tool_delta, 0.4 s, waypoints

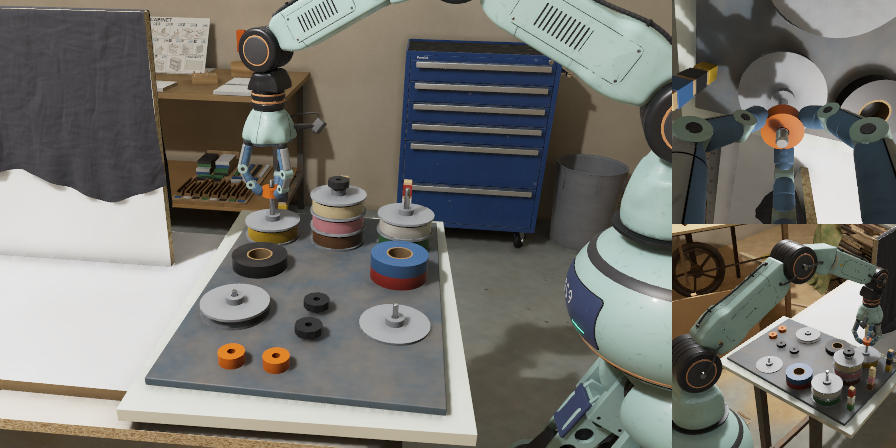R -114 390 1042, 0 100 0, -37 0 -93, 29, tips 0 -23 146, 20 11 146, -19 11 146. Base. Camera 554, 1 41 91, 100 -2 0

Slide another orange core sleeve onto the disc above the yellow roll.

R500500536500500501486t500504499i493496498m506495497 B500500500
